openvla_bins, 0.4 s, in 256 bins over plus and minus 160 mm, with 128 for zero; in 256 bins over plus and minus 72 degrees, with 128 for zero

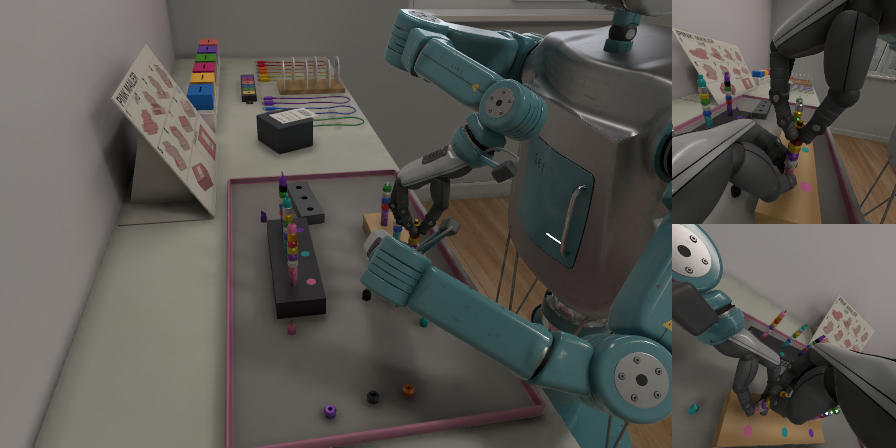R 126 3 768, -3 85 53, -95 -18 24, 3, tips 15 37 123, 23 50 124, 6 59 126. L 121 63 806, 55 33 77, 63 43 -64, 5, tips 12 -37 123, 25 -56 126, 7 -59 126. Base. Camera 547, 3 -84 -54

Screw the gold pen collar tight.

128 127 129 130 104 112 14 124 115 132 129 131 129 129 141 134 128 128 128 128 128 128 0 129 126 127 128 130 127 128 129 127 128 128 128
